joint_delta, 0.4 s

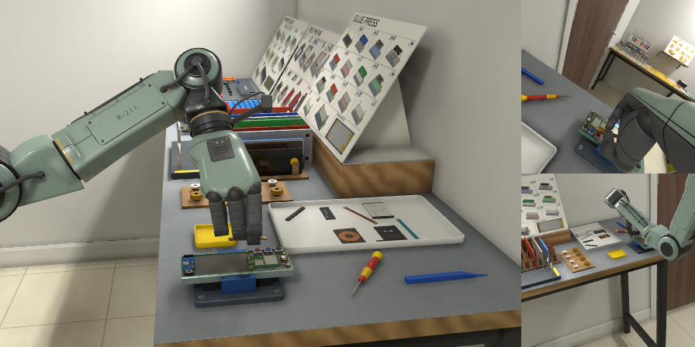R joints 5 15 101 -45 -113 87, 547 -185 60, 11 -9 -99, -33 -94 5, 0, tips 22 45 129, 25 66 130, 8 53 81, -13 50 72. Torso joints 676. Base. Camera 201 -787 425, 49 80 -35, 85 -52 0

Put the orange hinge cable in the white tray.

R456606324527553543500t501504498i501497499m500501498r499501499 B500500500
